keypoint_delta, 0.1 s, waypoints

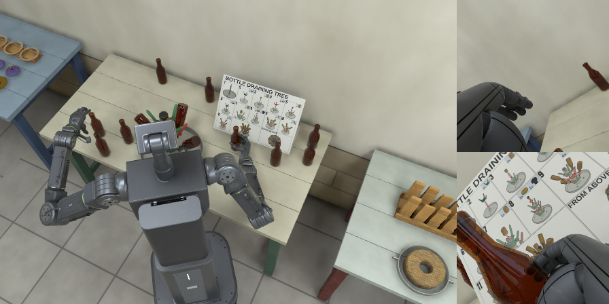R 16 1661 1145, -69 7 72, 72 0 69, 45, tips 12 8 105, 17 65 106, 3 65 106, -10 66 103, -23 65 92. L -645 1427 1087, 4 87 50, -6 50 -86, 81, tips 13 11 103, 18 -89 104, 3 -90 106, -10 -90 102, -24 -87 86. Base. Camera 1727, -1 84 54, 100 1 0

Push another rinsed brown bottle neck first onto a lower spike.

R500500500512500512487500488t503538489i500483496m500491497r500496499l500500500 L501500499499498505499502497t500500500i500500500m500500500r500501500l500499499 B500500501
